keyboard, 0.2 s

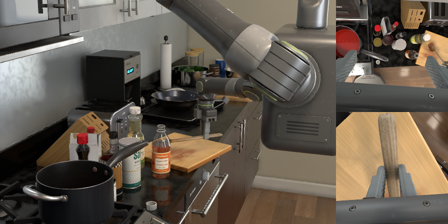R 154 640 1989, -1 100 -1, 39 0 -92, 20. L -140 37 1506, -30 92 27, 41 -14 90, 110. Camera 706, 0 26 96, 100 -1 0

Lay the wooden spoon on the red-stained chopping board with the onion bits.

R> d2 f27 e1 j1 x20
